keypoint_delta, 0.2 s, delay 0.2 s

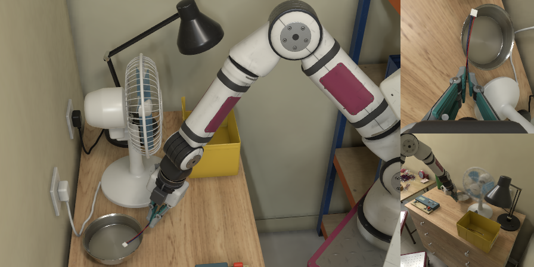R -125 1025 927, -33 94 7, -82 -32 48, 4. Camera 1105, -1 63 77, 100 1 0

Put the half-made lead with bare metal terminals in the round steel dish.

R435494469491497519494498495
